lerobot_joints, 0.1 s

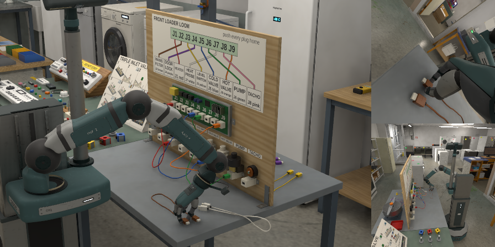R joints -71 58 78 83 159, 215 436 16, -22 1 -97, -5 -100 0, 5, tips 15 32 124, 16 60 126, 6 44 71. Torso joints 668. Base. Camera 1720 -504 995, -80 50 -33, 53 85 -1
{"j1.pos": -70.7, "j2.pos": 57.8, "j3.pos": 78.2, "j4.pos": 82.9, "j5.pos": 159.1, "grip.pos": 5, "thumb_x.pos": 15.2, "thumb_y.pos": 31.7, "thumb_z.pos": 124.0, "index_x.pos": 15.8, "index_y.pos": 59.8, "index_z.pos": 125.6, "middle_x.pos": 6.4, "middle_y.pos": 43.9, "middle_z.pos": 71.0, "t1.pos": 668.4, "forward.pos": 0.0, "left.pos": 0.0, "turn_left.pos": 0.0}

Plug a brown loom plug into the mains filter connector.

{"j1.pos": -70.7, "j2.pos": 57.9, "j3.pos": 78.2, "j4.pos": 82.8, "j5.pos": 159.1, "grip.pos": 0, "thumb_x.pos": 16.1, "thumb_y.pos": 41.8, "thumb_z.pos": 120.7, "index_x.pos": 17.5, "index_y.pos": 49.5, "index_z.pos": 122.3, "middle_x.pos": 6.4, "middle_y.pos": 43.9, "middle_z.pos": 67.6, "t1.pos": 668.4, "forward.pos": 0.0, "left.pos": 0.0, "turn_left.pos": 0.0}
